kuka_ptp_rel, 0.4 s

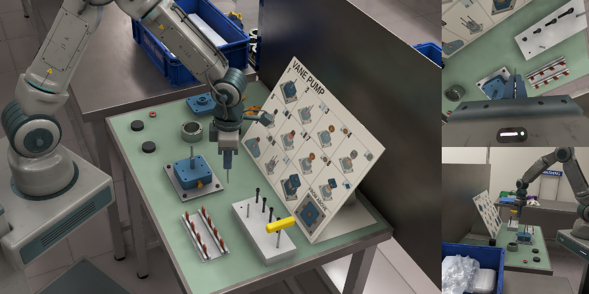R joints 21 28 -35 113 22 46 -16, 358 -344 140, 0 0 -100, -79 -62 0, 3. Torso joints 509. Base. Camera -439 -954 1047, 60 47 -65, 63 -78 1

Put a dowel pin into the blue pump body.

PTP_REL {A1 -10.97, A2 -4.90, A3 -0.04, A4 7.27, A5 -2.53, A6 -3.38, A7 10.99}
GRIP(0.0)
